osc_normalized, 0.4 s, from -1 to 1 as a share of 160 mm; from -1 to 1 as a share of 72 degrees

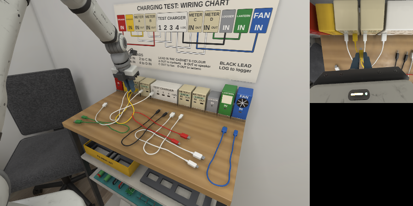R 603 -280 80, 19 -16 -97, -62 -79 1, 12. Base. Camera -108 -260 398, 85 -16 -50, -21 -98 -5

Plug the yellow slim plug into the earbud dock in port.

[0.399, 0.256, -0.050, 0.001, 0.003, -0.043, 1.00, 0.000, 0.000, 0.000]
